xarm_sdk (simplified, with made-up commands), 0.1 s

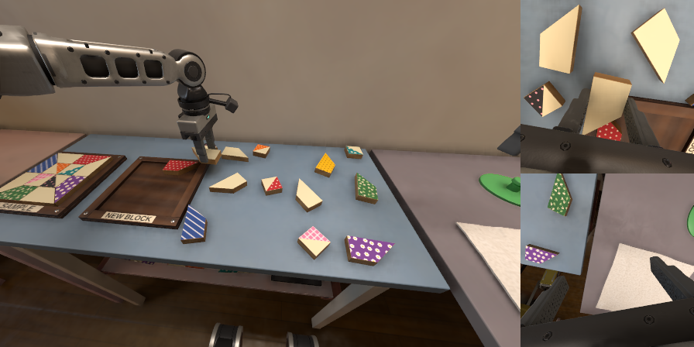R 390 -380 223, 0 0 -100, 44 -90 0, 110. L 512 197 69, 1 0 -100, -100 8 -1, 45. Base. Head 6 42. Camera 123 8 358, 73 7 -67, 10 -100 0
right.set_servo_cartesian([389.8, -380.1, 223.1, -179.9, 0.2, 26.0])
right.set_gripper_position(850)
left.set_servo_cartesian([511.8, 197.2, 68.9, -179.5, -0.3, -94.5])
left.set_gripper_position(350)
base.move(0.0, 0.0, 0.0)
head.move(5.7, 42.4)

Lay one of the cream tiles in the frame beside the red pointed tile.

right.set_servo_cartesian([389.7, -380.3, 223.2, -179.9, 0.3, 26.0])
left.set_servo_cartesian([504.9, 260.5, 67.2, -179.9, 0.0, -93.0])
left.set_gripper_position(273)
base.move(-0.2, 0.0, 0.0)
